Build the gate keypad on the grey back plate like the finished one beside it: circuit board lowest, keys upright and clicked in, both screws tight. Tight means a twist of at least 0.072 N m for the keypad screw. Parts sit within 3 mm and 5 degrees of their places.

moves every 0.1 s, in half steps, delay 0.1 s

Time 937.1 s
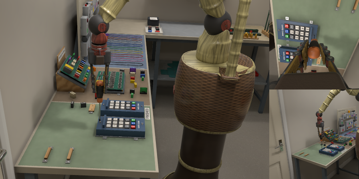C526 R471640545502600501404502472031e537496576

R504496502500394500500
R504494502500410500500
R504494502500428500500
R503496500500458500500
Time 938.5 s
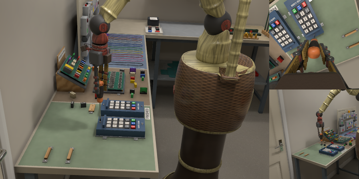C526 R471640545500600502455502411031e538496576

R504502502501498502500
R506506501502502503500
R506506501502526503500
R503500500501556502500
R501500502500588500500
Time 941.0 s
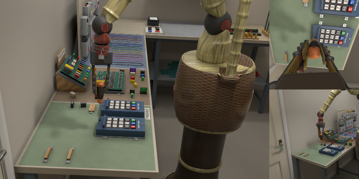C526 R471642546498600498600502503031e539496577

R504500502498584501500
R503500500498550501500
hold
hold
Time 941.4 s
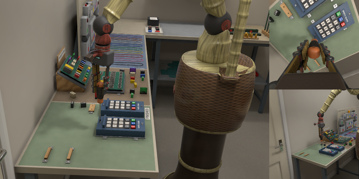C526 R471642546497600500585503448031e539496577

Re480500492
hold
hold
hold
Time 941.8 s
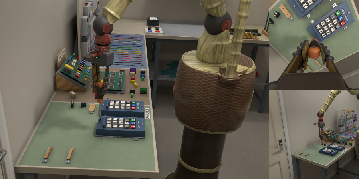C526 R471642546497600500584502446031e539496576

R504494502498492501500
R502488503498480501500
R502488503500450500500
R502490503500418500500
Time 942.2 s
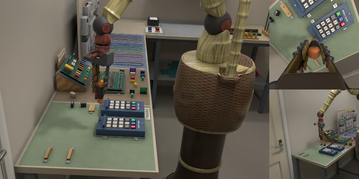C526 R471641546497600499587502451031e539495577

R502496503500394500500
R501496504500384500500
R501496504500380500500
R501496502502378499500
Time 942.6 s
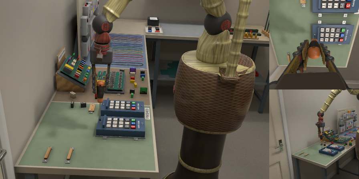C526 R471641546498600497599502515031e539495578

R501496502502378499500
R500496500500376500500
R501494502500376500500
R501496502500378500500
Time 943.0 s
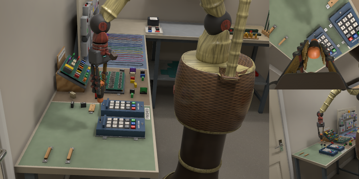C526 R471641546501600497555502584031e538496578

R501496502500378500500
R502496499500378500500
R502494499501376502500
R502496499501376502500
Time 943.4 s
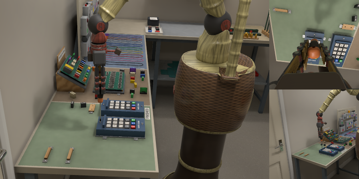C526 R471641546503600498474503596031e537497577

R503496500500378500500
R504496502500378500500
R504496502500378500500
R506496501501376502500
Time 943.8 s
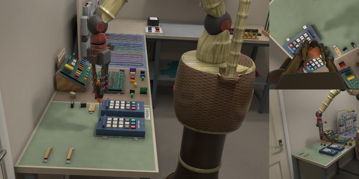C526 R471641545503600501410502544031e537497576

R504496499503376500500
R504496499502378499500
R504496502500386500500
R504496502500394500500
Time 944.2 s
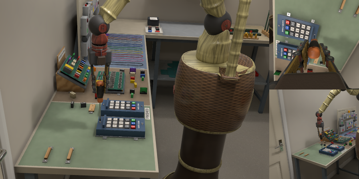C526 R471641545501600504408503462031e538497575

R504494502500410500500
R504494502500428500500
R504496502500458500500
R504496502500482500500
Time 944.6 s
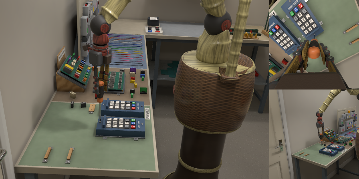C526 R471640545499600503449502414031e539497575

hold
hold
hold
hold
R501502504
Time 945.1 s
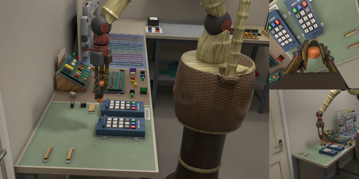C526 R471640545499600503456503410031e539496575

R501508504500504500500
R501506504500528500500
R501500502500558500500
R502500503498588501500
